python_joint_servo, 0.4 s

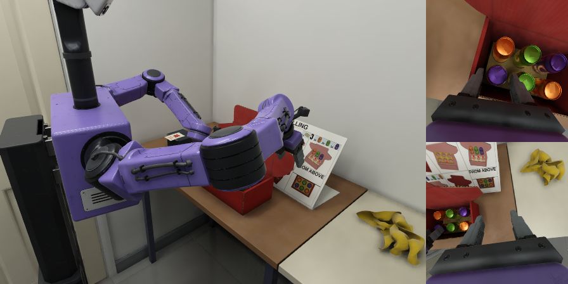R joints 128 54 56 106 75 67 17, 590 -226 1132, 49 14 -86, 26 -97 -1, 58. L joints 99 29 66 112 34 91 83, 501 87 959, 45 15 -88, 32 -95 0, 58. Torso joints 820. Base. Camera 10 -817 1565, 42 80 -43, 89 -46 1
right.servo_j([2.238, 0.947, 0.984, 1.852, 1.307, 1.166, 0.298])
right.gripper.move(0.058)
left.servo_j([1.724, 0.499, 1.150, 1.962, 0.598, 1.587, 1.442])
left.gripper.move(0.058)
torso.move(0.820)
base.move(0.000, 0.000, 0.000)

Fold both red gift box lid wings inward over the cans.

right.servo_j([2.113, 0.905, 1.054, 1.689, 1.477, 1.038, -0.002])
left.servo_j([1.865, 0.757, 1.175, 2.120, 0.718, 1.464, 1.109])
